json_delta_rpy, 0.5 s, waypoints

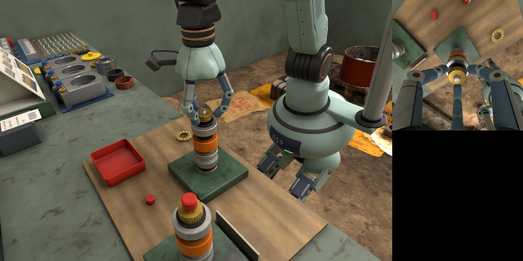R 467 86 1065, 1 0 -100, -91 -41 -1, 44, tips 0 -30 147, 26 15 146, -26 15 147. Base. Camera 734 474 1365, -43 -68 -60, -81 58 -7

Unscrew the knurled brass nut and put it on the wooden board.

{"arm": {"position": {"x": 0.2, "y": 0.1, "z": 0.0}, "rotation": {"roll": 0.0, "pitch": 0.0, "yaw": 8.6}, "grip": 0.13, "thumb": {"thumb_x": 0.0, "thumb_y": 6.1, "thumb_z": 0.1}, "index": {"index_x": -7.7, "index_y": -3.9, "index_z": 0.0}, "middle": {"middle_x": 6.7, "middle_y": -3.5, "middle_z": 0.0}}}
